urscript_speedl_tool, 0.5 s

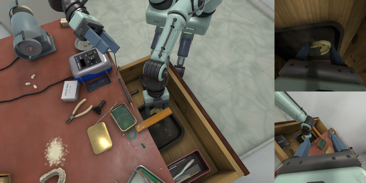R -101 370 335, 69 35 -63, -22 -73 -64, 71. L 55 656 221, 7 93 -35, 98 0 18, 65. Camera 1343, -4 90 44, 100 4 0

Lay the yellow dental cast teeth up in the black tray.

speedl(in_tool([0.000, 0.000, 0.000, 0.00, 0.00, 0.00]), a=5) # right
rq_move(63) # right
speedl(in_tool([0.002, 0.001, 0.007, 0.00, 0.00, 0.00]), a=5) # left
rq_move(84) # left
